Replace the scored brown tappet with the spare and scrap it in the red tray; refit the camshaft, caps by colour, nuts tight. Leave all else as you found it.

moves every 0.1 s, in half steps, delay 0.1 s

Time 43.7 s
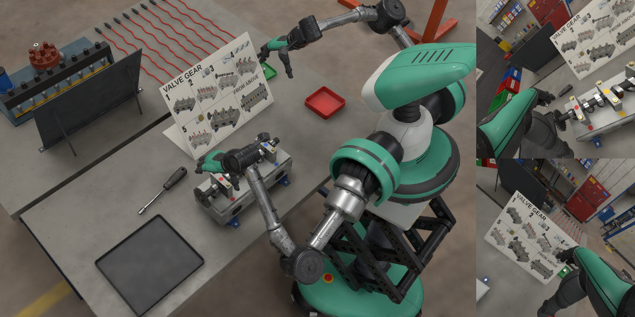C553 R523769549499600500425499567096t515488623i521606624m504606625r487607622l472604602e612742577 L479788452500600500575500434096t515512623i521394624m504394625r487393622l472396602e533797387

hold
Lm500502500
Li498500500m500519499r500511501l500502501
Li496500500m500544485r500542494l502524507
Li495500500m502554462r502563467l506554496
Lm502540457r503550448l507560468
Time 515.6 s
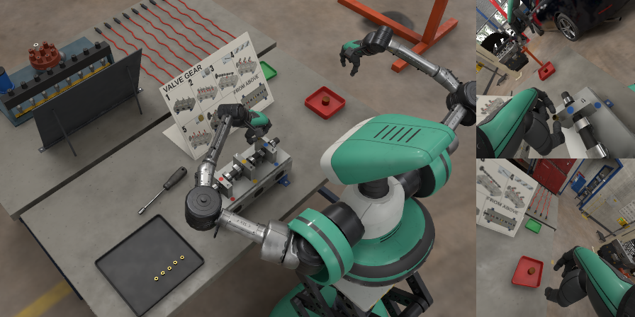C553 R588786565500600500457500590023t515521625i515573625m506544574r490540566l479539559e670772511 L507810506499600499434499425007t518469606i518437608m507457573r490459564l478460558e469764410

L501500498500410500500l501500501
L501498498500412500500r500501501l501500501
L501500498502414501500
L499500497499406502500l500501501
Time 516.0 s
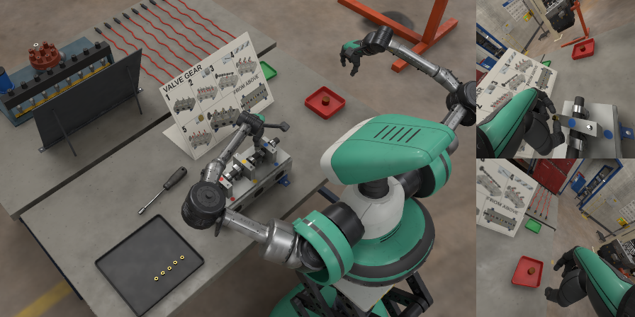C553 R588786565500600500457500590023t515521625i515573625m506544574r490540566l479539559e670772511 L508810506501600500503500400007t518469606i518437608m507457574r490459566l479460559e472748406

L499500497499396502500
L501500498499388504500
L503498499499386504500e563470583
L503498499499386504500
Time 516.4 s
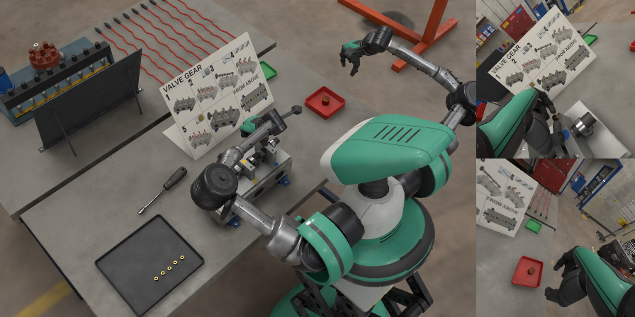C553 R588786565500600500457500590023t515521625i515573625m506544574r490540566l479539559e669772511 L507810505501600500564499423007t518469606i518437608m507457574r490460566l478461560e479742415

L501500498499386502500i500501500e567494583
L503500497497386501500t500496501i501505500
L503498497497386501500
L505500498497386501500t500499500i501505500e558532569
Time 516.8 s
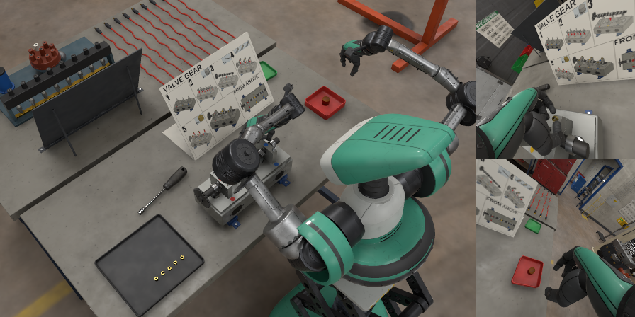C553 R588786565500600500457500590023t515521625i515573625m506544574r490540566l479539559e670772511 L508810505501600501600499507004t518467607i518439608m507457574r490460566l478461560e495743435

L504500500497388501500t500502500i500505500e542550558
L504500500497416501500i500505500e519558541
L503500499498460499500t500501500i500501500
Lt500496498i500503497m500500499r500500499l501500499
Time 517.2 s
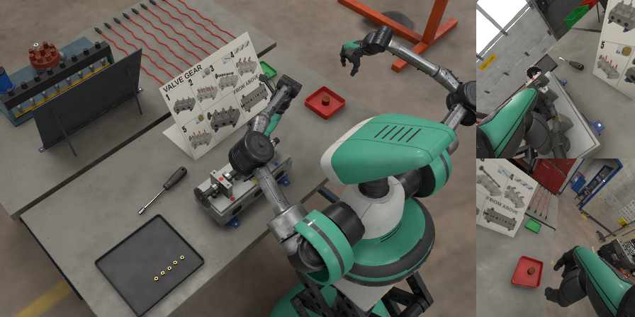C553 R588787566500600500457500590023t515521625i515573625m506544574r490540566l479539559e670772511 L508810505500600500573500569003t518468607i519444609m507457574r490460566l478461560e501751444

Lt501493497i501505496m500500497r500500497l501500497
L503500499i501506496
Lt500497498i501505497m500500497r500500497l501500497
L500498500500512500500t500495498i501506497m500500497r500500497l501499497
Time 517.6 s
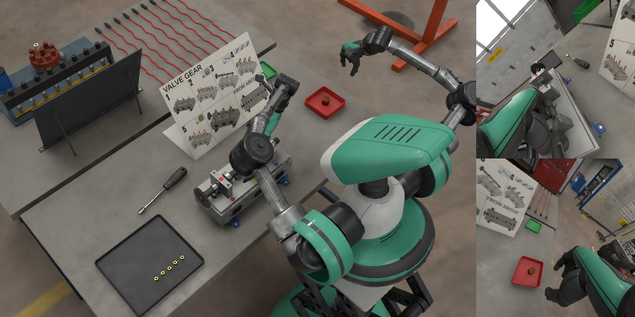C553 R588786565500600500457500590023t515521625i515573625m506544574r490540566l479539559e670772511 L508811505500600500572500570000t518465605i519444607m507457571r490460563l479461557e501752444

L500498500500552500500m500500497e491468479
L498498499500590500500i501507497m500500497r500500497l500500498e476446455
L498498499500608500500t500495498m500500497r500499497l500500498
L498498499500612500500t500494498i501508496m500500497l500500498
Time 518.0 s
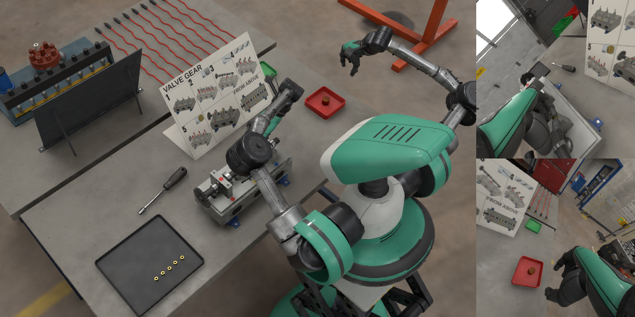C553 R588787566500600500457500590023t515521625i515573625m506544574r490540566l479539559e670772511 L508811505500600500592500540000t518465605i519445608m507457568r490460560l479460554e498746439

L498500499500612500500m500500497r500499498l500499498
L499500502500612500500t500494497r500499498
L499500502501614498500m500499498l500499499e435508418
L499500502501614498500
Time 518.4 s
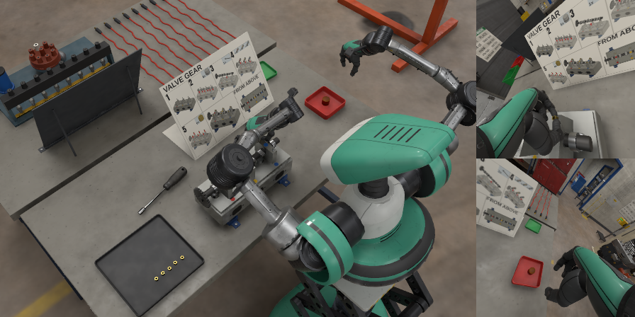C553 R588787566500600500457500590023t515521625i515573625m506544574r490540566l479539559e670772511 L508810505500600500586500450000t518465606i519445608m507457564r490459557l478460552e482743420

L499500502501612498500m500499499r500499499l500499499
L499498502501610498500e451540431
L499498502501602498500
L499498502503594499500
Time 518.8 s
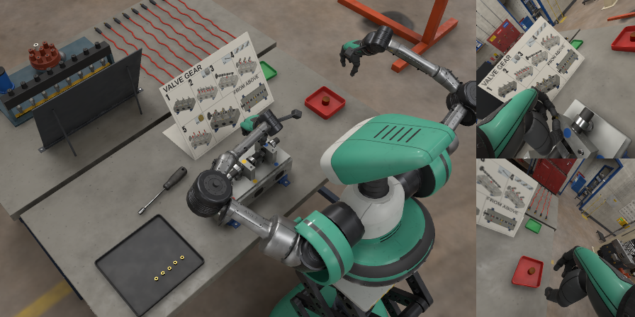C553 R587787565500600500457500590023t515521625i515573625m506544574r490540566l479539559e670772511 L508810506500600499531499405000t518465606i519445608m507455563r490458556l478459551e473748409

L499498502501590496500
L499498502501590496500e481568499
L499498502501590498500
L499498502501598498500
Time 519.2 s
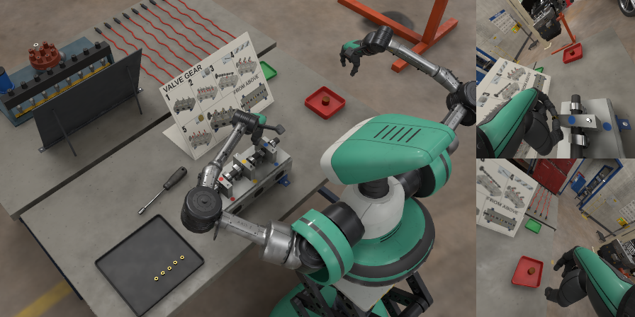C553 R588786565500600500457500590023t515521625i515573625m506544574r490540566l479539559e670772511 L508810506499600500456500410000t518465606i519445608m507455563r490458556l478458551e468763407

L501498503501604498500
L502498501501610498500
L502498501498612499500e547520592
L502498501498614499500
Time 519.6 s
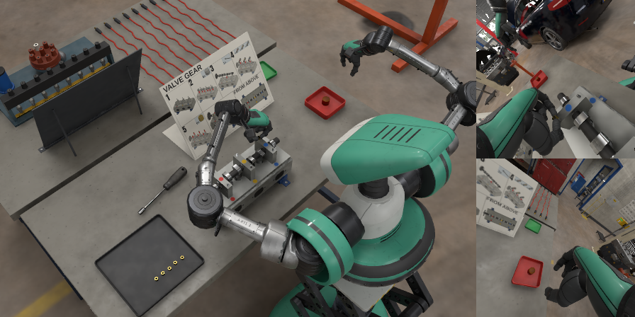C553 R588786565500600500457500590023t515521625i515573625m506544574r490540566l479539559e670772511 L508811506499600501406500467000t518465606i519445608m507455563r490458556l478458551e474772422

L502498501498614499500t500495498i501506496r500499500
L501500498498612499500t500499500i501502499e584490595
L501500498497604501500t500501500i500499500r500501500
L501498498497566501500t500502500r500501500e558484550
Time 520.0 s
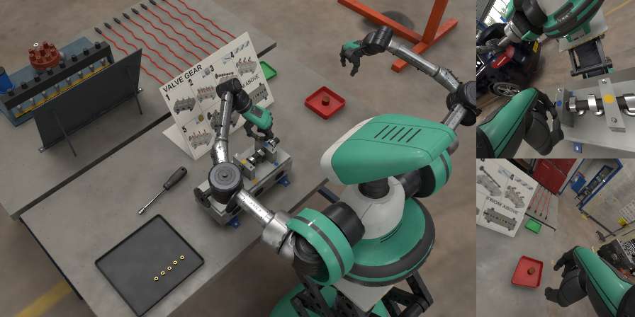C553 R588786565500600500457500590023t515521625i515573625m506544574r490540566l479539559e670772511 L509811506501600501408500539000t518465606i519444608m507455563r490457556l478458551e486772437

L501498498497518503500t500502500i500499499
L498500499497460503500t500503500i500498499
L496502500499412502500t499505500i499494499m500500502r500500501l500501501e431506438
L494500500500390500500t499503500m500501506r500502503
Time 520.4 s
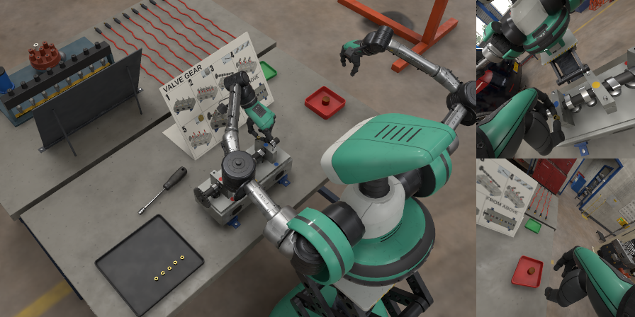C553 R588787566500600500457500590023t515521625i515573625m506544574r490540566l479539559e670772511 L509811506500600500411500546005t518468606i519442608m507455563r490458556l478458551e486770437

L494496498501386498500t499500500m500502507r500501506l501502505
L498496499501386498500m499501507r500501504l501501504e433492400
L498498499501386498500m499500505r500500503
L499498497501386498500r500500502l500500502e462468413
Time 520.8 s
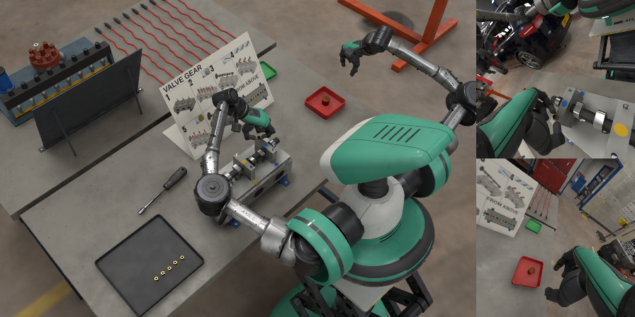C553 R587786565500600500457500590023t515521625i515573625m506544574r490540566l479539559e670772511 L508811507499600500403499475008t517470606i518437608m507457570r491460561l479461555e474770422

L499498497501390498500m500499502
L499498497503400499500r500500502l500500502e492438446
L501500498503408499500r500500502l500500502
L501500498500412500500e514430480
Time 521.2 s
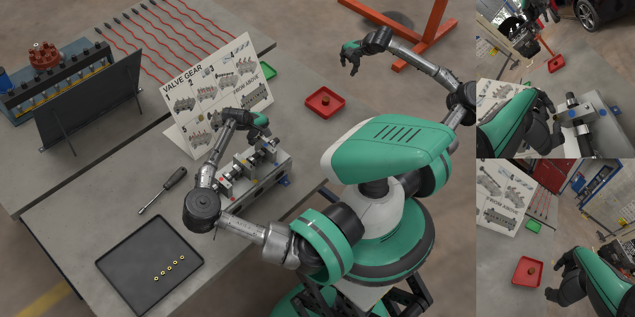C553 R588786565500600500457500590023t515521625i515573625m506544574r490540566l479539559e670772511 L507810506500600500457500410008t517470606i518436608m506456574r491460564l478461557e469757405

L501500498500412500500r499500502l500500502
L499500497500412500500
L500500496499404502500r500500501
L501498498499394502500l501500500e547450556
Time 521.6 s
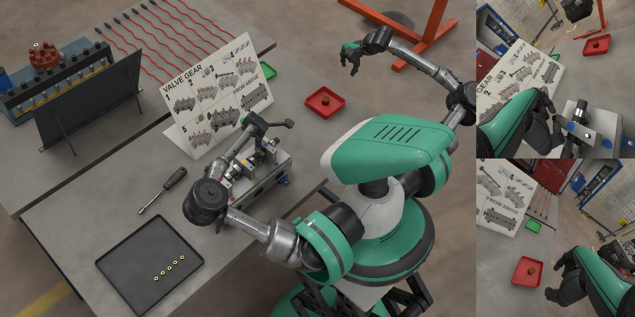C553 R588786565500600500457500590023t515521625i515573625m506544574r490540566l479539559e670772511 L507811506501600500521500402008t517470606i518436608m506456574r490460566l478461560e474746408

L501498498499388502500
L501498498499386504500e565468582
L503500499499386504500
L503500499497386503500t500499500i500501500e570496586
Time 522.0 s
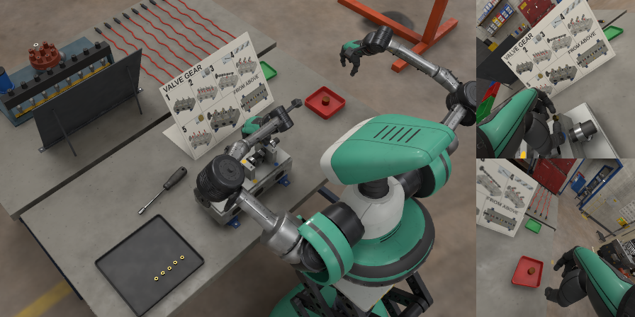C553 R588786565500600500457500590023t515521625i515573625m506544574r490540566l479539559e669772511 L508810505501600501586500449008t517470606i518436608m506456574r490460566l479461559e487739424

L503500497497386501500t500495500i500505500
L505500498497386501500
L505500498497388501500t500500501i500505500
L504500500498390499500t501503500i501505500e531564559
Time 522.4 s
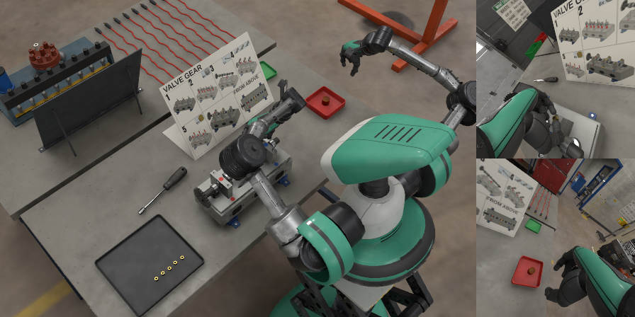C553 R588786565500600500457500590023t515521625i515573625m506544574r490540566l479539559e670772511 L508810505500600501595500530003t517466606i518440608m506456574r490460566l479461559e499744439

L504500500498420499500i501505500
L501502498496464499500t500501500i500501500e506530517
Lt500497499i500502498r500500499
L503500497500500500500t500494498i500504497m500500497r500500497l500500498
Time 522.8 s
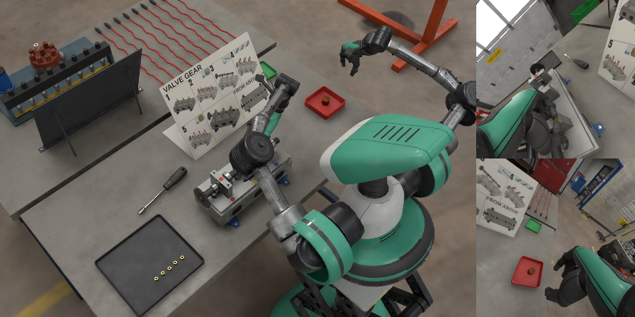C553 R587786566500600500457500590023t515521625i515573625m506544574r490540566l479539559e670772511 L508810505500600500572500570004t518469607i519443608m506456574r490460566l479461559e501751444

Lt501491496i502507496
L502500501500502500500m500500497r500500497l501500497
L499500502500534500500i501508496m500500497r500500497
L497500501500578500500t500494498m500500497r500500497l501500498e481456465
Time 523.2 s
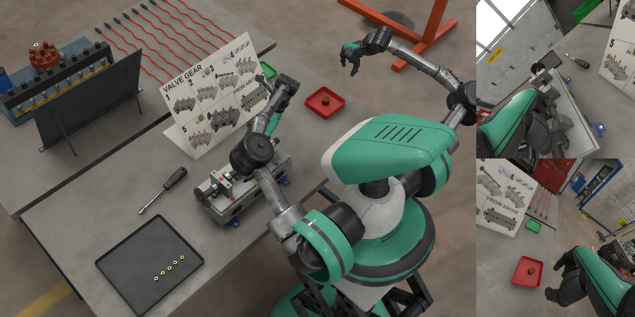C553 R588786565500600500457500590023t515521625i515573625m506544574r490540566l479539559e670772511 L509811505500600500574500567000t518465605i520444608m506456570r490460563l479461557e500750443

L498500499500606500500m500500497r500500497l500500498
L498500499498612499500i502509496m500500497r500500497l500500498
L497498501499612497500
L497498501501614498500i502508496m500500497r499499498l500499498
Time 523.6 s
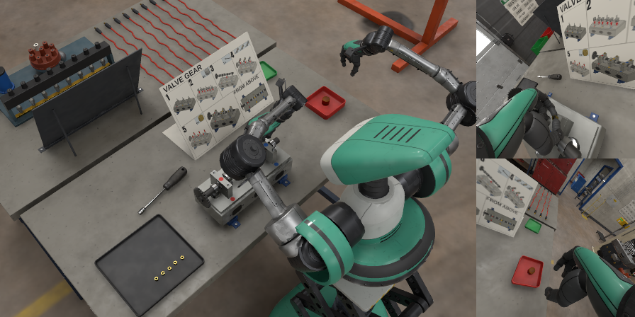C553 R588786565500600500457500590023t515521625i515573625m506544574r490540566l479539559e670772511 L508811505500600500600500498000t518465605i519445608m506456566r491460559l479460554e490743431

L499500502502614501500e438500421
L499500502500612500500
L499500502501612498500m500499498r500499499l500499498e441526418
L499500502501612498500
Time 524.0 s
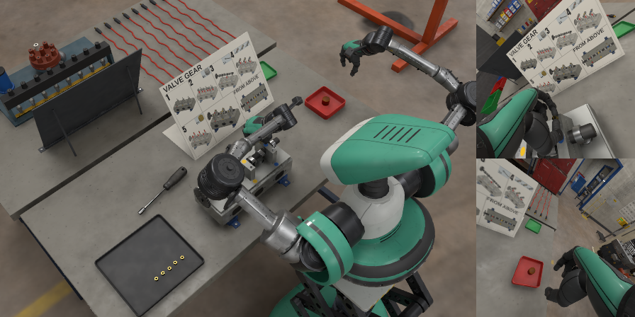C553 R588786565500600500457500590023t515521625i515573625m506544574r490540566l479539559e670772511 L508811506500600499565500424000t517465606i520445608m506456564r490459558l479459552e477746414

L499500502501606498500
L501500503501596498500t502494497r500499499e470542461
L501498503501590498500
L501498503501590496500
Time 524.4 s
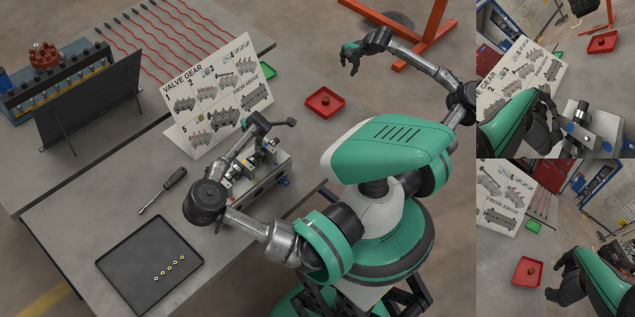C553 R587786565500600500457500590023t515521625i515573625m506544574r490540566l479539559e670772511 L507811506499600499503499400000t517465606i520445608m506455563r490458557l478459551e471752406

L502498501501590496500e485574511
L502498501501596498500
L502500501500602500500
L502498501502608501500
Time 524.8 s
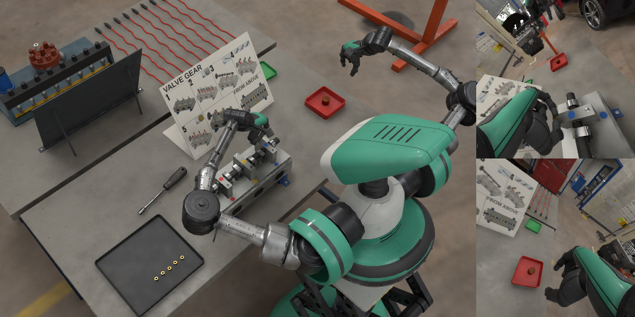C553 R588787565500600500457500590023t515521625i515573625m506544574r490540566l479539559e670772511 L508811506500600499439499421000t518465606i520445608m506455562r490458556l478459551e468766409

L502498501502612501500e540522588
L502500501500614500500
L503500499500614500500t501494498i500508495r500499499
L501500498500612500500t500497499i500504498e579492596
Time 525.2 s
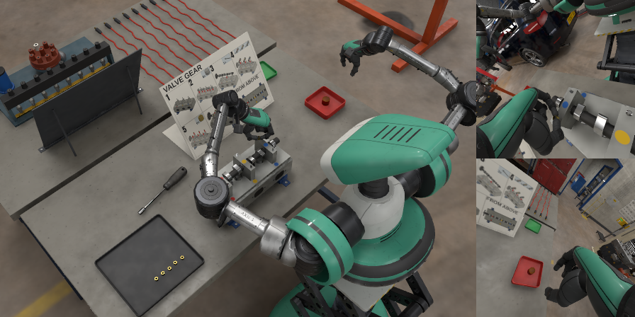C553 R588786565500600500457500590023t515521625i515573625m506544574r490540566l479539559e670772511 L508811506500600500401500490000t519465606i520445608m506455562r490458556l478459551e476772426

L501500498499612502500t499500500i501500500r500501500
L501498498499584504500t500501500i501499500r500501500
L501500498499540504500t500502500i500499500e534488528
L498500499499482504500t500503500i500498500
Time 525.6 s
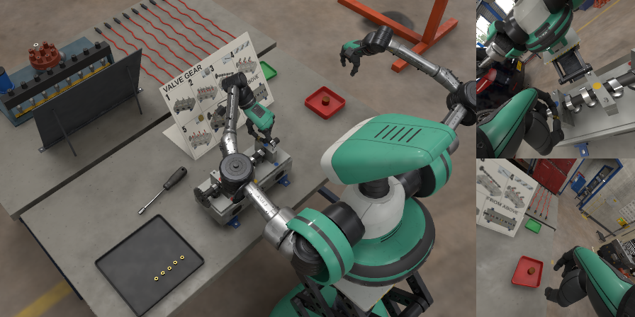C553 R588787566500600500457500590023t515521625i515573625m506544574r490540566l479539559e670772511 L509811506502600500422501563002t519466606i521444609m506455562r490458556l478459551e493770443

L496500500499426504500t500503500i500497500
L494500500499396504500t499504500i499493499m500501505r500500503l500500503e419504419
L494498500499386502500t499501500i498495499m500502507r500501503l500501503
L496498500500386500500m500501508r500501507l501502506e428492401
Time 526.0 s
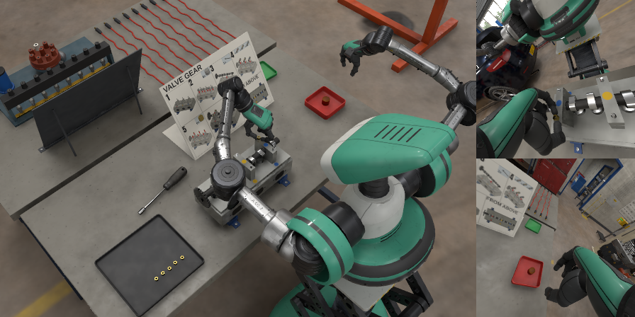C553 R588787565500600500457500590023t515521625i515573625m506544574r490540566l479539559e670772511 L508811506499600500401499514008t518471606i520438608m506456565r490458558l478459552e479771430

L498498499501386498500i498499500m500500506l500501503
L496498499502386501500t500499500i499500500m500500504r500500503
L497500497502388501500m500500503r500500502l500500502e469464418
L499498497503394499500r500500502e486440435
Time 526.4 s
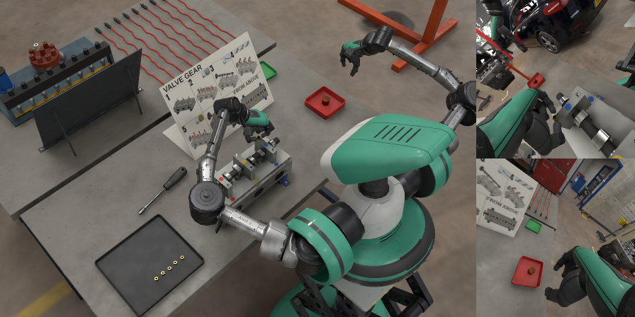C553 R588786565500600500457500590023t515521625i515573625m506544574r490540566l479539559e670772511 L508811506499600499423499436008t518470606i518437608m506457573r490459563l478460556e469766411

L499498497503404499500
L501498498502410501500r500500502l500500502e511432476
L501502498500412500500
L499500497499410502500
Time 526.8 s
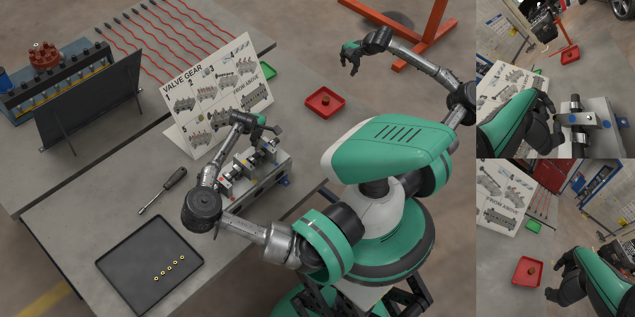C553 R588787565500600500457500590023t515521625i515573625m506544574r490540566l479539559e669773511 L508811506501600499483500402007t518469606i518437608m506457574r490459566l478460559e470753405

L499498497501406503500e534440528
L501498498501396503500
L501498498499390502500l501501500
L501500498499388504500e562466581
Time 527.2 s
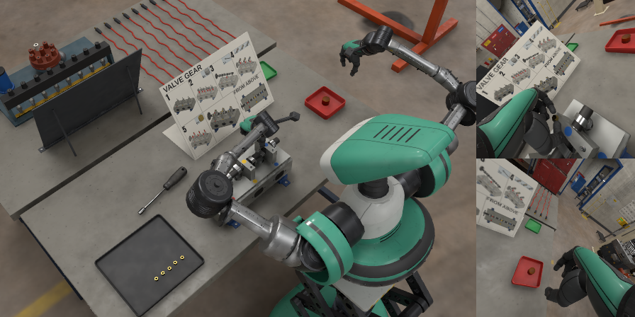C553 R588786565500600500457500590023t515521625i515573625m506544574r490540566l479539559e670772511 L508811505502600500553499415007t518469606i518437608m506457574r490459566l478460559e478743414

L501498498499386504500
L503498499499386504500e571490584
L503500497497386503500t500495500i501505500
L503498497497386501500
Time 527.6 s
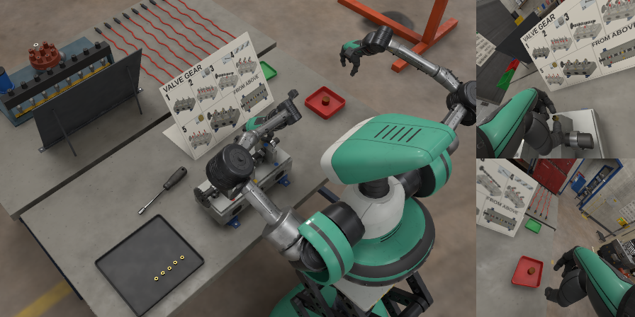C553 R588787565500600500457500590023t515521625i515573625m506544574r490540566l479539559e669772511 L508811505501600501598499482007t518469606i518437608m506457574r490459566l479461559e492740431

L504498500497388501500i500505500e556528566
L504500500497388501500t500502500i500505500e545550564
L503500499497408501500i500505500e521562546
L501502498498452499500t500501499i500501499
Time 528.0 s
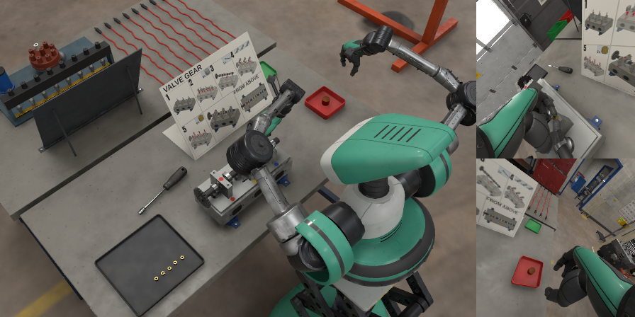C553 R588786565500600500457500590023t515521625i515573625m506544574r490540566l479539559e670772511 L508810505500600501585500553001t518466607i518442608m506457574r490459566l479461559e500746441

Lt500496498i500503497m500500498r500500498l500499499
Lt501493497i501505496m500500497r500500497l500500497
Lt501495498i501504498m500500497l501500497
Lm500500497r500500497l501500497
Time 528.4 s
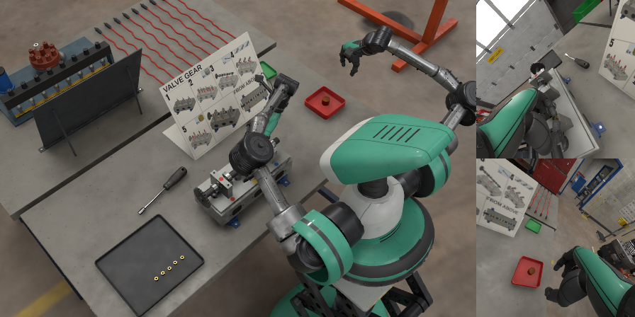C553 R588786565500600500457500590023t515521625i515573625m506544574r490540566l479539559e670772511 L508811505500600500572500570001t518466606i519444607m506457572r490459564l479461557e501751444

L500498500500506500500t500498499m500500497r500500497
L500498500500542500500m500500497l500500498e491476484
L498498499500584500500m500500497r499500497l500499498e479450460
L499498497500608500500m500500497
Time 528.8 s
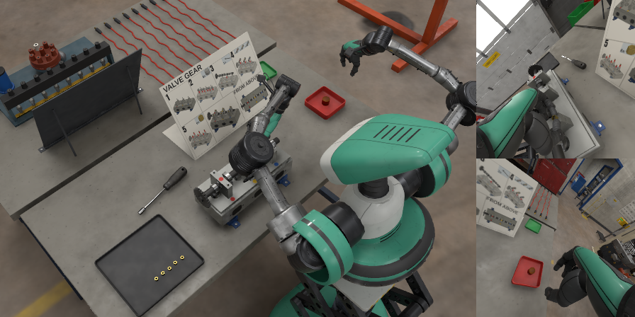C553 R588787566500600500457500590023t515521625i515573625m506544574r490540566l479539559e670772511 L508811505500600500580500560000t518465606i519444608m506457569r491460561l479461555e500749442

L498498499500612500500t499497499i500505498m500500497r500499498l500499498
L497498501501612498500i501505497r500499498
L497498501501612498500t499496498i501506497m500499498r500499498l500499498
L499498502501612498500t500495498r500499498e435504418
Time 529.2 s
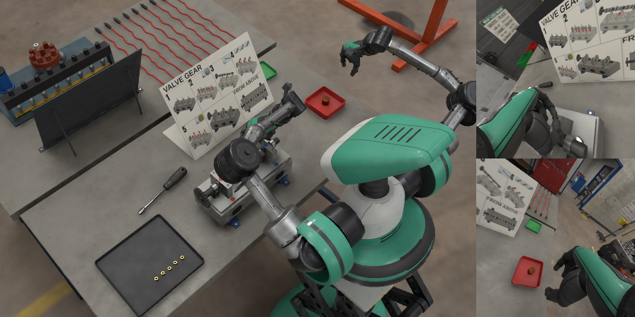C553 R588787565500600500457500590023t515521625i515573625m506544574r490540566l479539559e670772511 L508811505500600499596500473000t518465606i519444608m507457565r490459558l479459552e486743426

L499498502503612499500t500494497i501507496m500499498
L499498502503612499500r500499499e441528418
L499498502501612498500t501493497i502508496r499499499
L499498502501604498500e462538443
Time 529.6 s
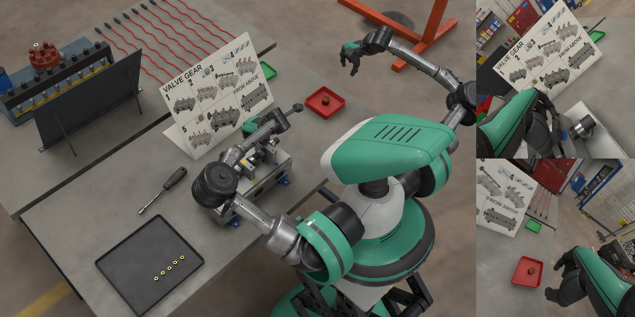C553 R588786565500600500457500590023t515521625i515573625m506544574r490540566l479539559e670772511 L508811506500600499544499410000t517465605i519444608m507455563r490458557l478459551e474748410

L499498502503596497500
L501498503501590496500
L501498503501590498500e480568501
L501498503501590498500
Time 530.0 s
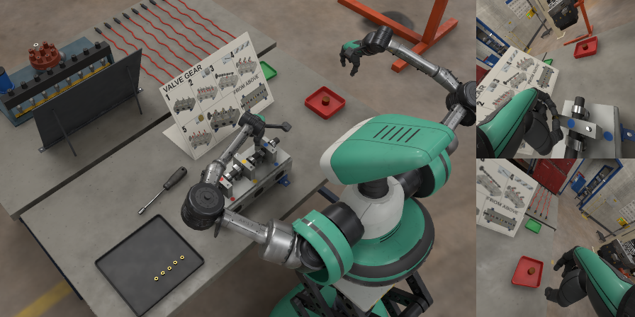C553 R588786565500600500457500590023t515521625i515573625m506544574r490540566l479539559e670772511 L508811506499600499475499403000t517465606i520445608m507455563r490457556l478459551e468759405

L499498502501596498500
L502498501501604498500
L502498501501610498500
L502498501500612500500e543524591
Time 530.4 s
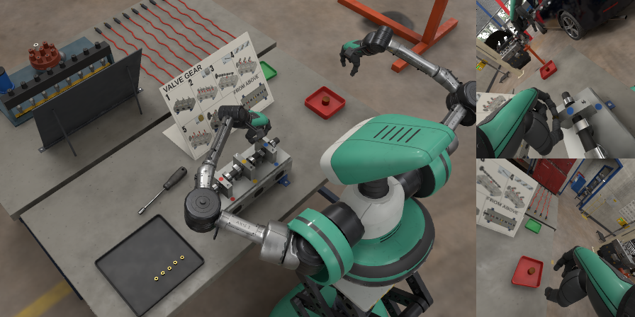C553 R588786565500600500457500590023t515521625i515573625m506544574r490540566l479539559e670772511 L508811506500600500417500445000t518465606i520445608m507455563r490457556l478459551e471771417

L502498501500614500500
L503498499500614500500t501494498e572498599
L503500499499614502500t500498499i500503498
L501500498499610502500t500501500i500499500
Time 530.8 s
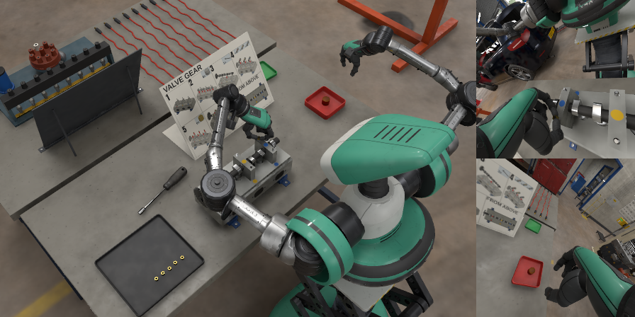C553 R588786565500600500457500590023t515521625i515573625m506544574r490540566l479539559e670772511 L509811506501600501401501515000t518465606i520445608m507455563r490457556l478459551e480772432

L501498498497574501500e564484556
Lt500502500i500499500
L498500499499470504500t500503501i500498500
L496500500499420504500t500505500i500495499m500500501r500500501
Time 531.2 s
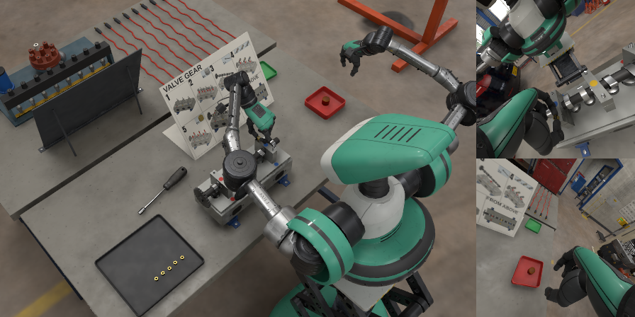C553 R588787566500600500457500590023t515521625i515573625m506544574r490540566l479539559e670772511 L509811506501600500421501561003t518467606i520443609m507455563r490457556l478459551e491770442

L494498500499392502500t499504500i499493499m500501505r500501504l501502503e418506418
L496498499500386500500t499500500i498495500m500501506l500502505
L496498499500386500500i498498500m500500506r501503504e430494401
L498498499500386500500m500500506r501502504
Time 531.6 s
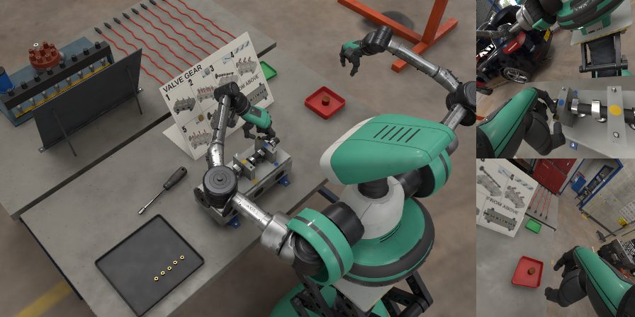C553 R587786565500600500457500590023t515521625i515573625m506544574r490540566l479539559e670772511 L508811506499600500401499489009t517470607i519436608m507456568r490459560l478461555e475771423

L498498499501386498500m500500505l501500502e458470407
L499500497503388499500r500500502
L499498497503396499500r500500502l500500502e488442440
L499498497503406499500m500500501l500500502
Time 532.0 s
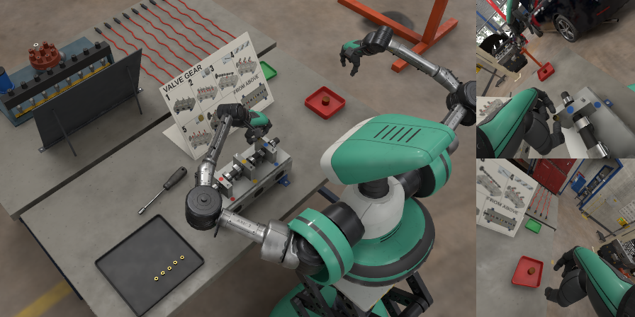C553 R588786565500600500457500590023t515521625i515573625m506544574r490540566l479539559e670772511 L508811506500600499440499420008t517469607i518436608m507456573r491460564l479461557e468762407

L499498497502412501500r499500502e512432479
L501500498499412502500r499499501
L501500498499410502500
L499500497499404502500e533448532
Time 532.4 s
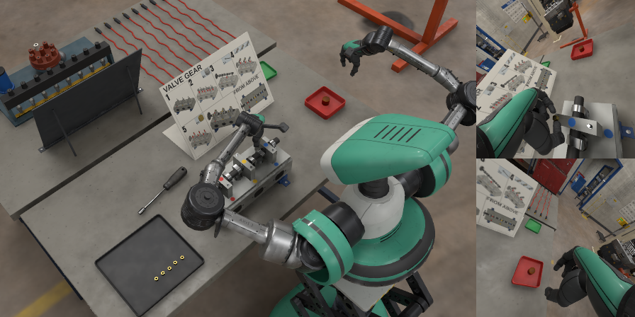C553 R588786565500600500457500590023t515521625i515573625m506544574r490540566l479539559e670772511 L507811506500600499494499400007t517469607i518436608m507456574r490460566l479461559e471752405

L499500497501394503500
L501500498501388503500e554460572
L503498499499386504500
L503498499497386503500e568480585
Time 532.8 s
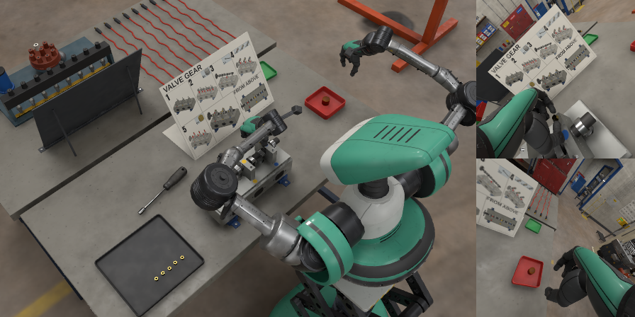C553 R588786565500600500457500590023t515521625i515573625m506544574r490540566l479539559e670772511 L507811505501600501572499431007t517469607i518436608m507456574r490460566l479461559e482741419

L503500497499386504500
L503500497499386504500t500495500i500505500e568508581
L503498497497388501500
L505498498498388499500i500505500
